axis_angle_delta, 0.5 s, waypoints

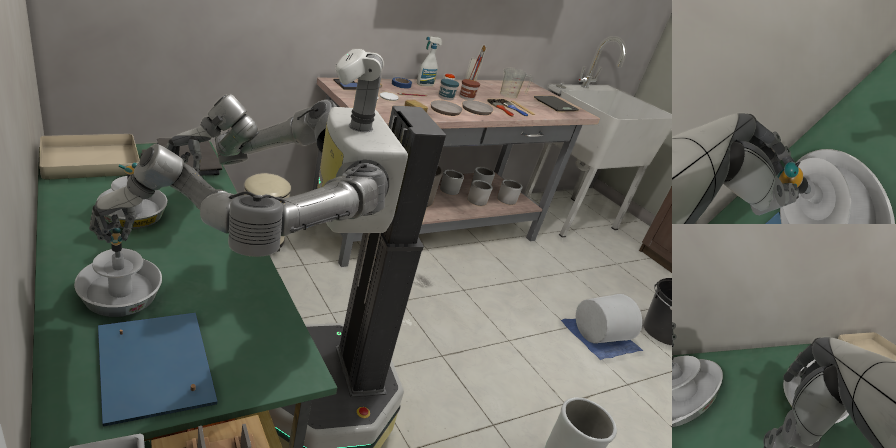R 544 -98 221, 16 46 -87, 94 -33 0, 46, tips 12 8 134, 16 93 135, 7 47 80, -11 43 71. L 689 176 189, 0 0 -100, -100 -2 0, 18, tips 15 -32 134, 26 -67 135, 7 -66 135, -11 -47 60. Base. Camera 522 1380 1008, -26 -81 -53, -97 21 15

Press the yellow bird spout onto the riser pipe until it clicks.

right position: 0.0 0.0 0.0; gripper: 4.6; thumb: -0.1 0.0 0.0; index: 0.0 0.0 0.0; middle: 0.0 0.0 -0.1; ring: 0.0 0.0 0.0
left position: 0.0 0.0 -1.8; rotation: 0.55 0.58 -0.60 0.7; gripper: 0.3; thumb: -0.1 -1.2 -0.3; index: -0.1 0.5 -0.2; middle: -0.1 0.7 -0.3; ring: 0.0 0.0 0.0
base: 0.0 0.0 0.0
